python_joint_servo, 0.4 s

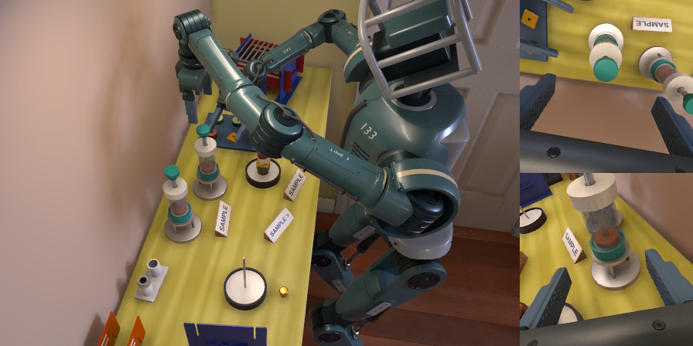R joints 53 74 -67 116 -53 29 -57, 458 -175 134, 39 82 -41, 90 -44 -1, 78. L joints 114 -13 -88 40 -72 105 -138, 500 -85 314, 0 0 -100, 23 97 0, 100. Torso joints 401. Base. Camera 343 827 1075, 1 -67 -74, -100 -1 0
right.servo_j([0.929, 1.298, -1.167, 2.017, -0.930, 0.504, -0.994])
right.gripper.move(0.078)
left.servo_j([1.987, -0.221, -1.538, 0.702, -1.256, 1.839, -2.402])
left.gripper.move(0.100)
torso.move(0.401)
base.move(0.000, 0.000, 0.000)

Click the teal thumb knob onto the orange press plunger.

finish()
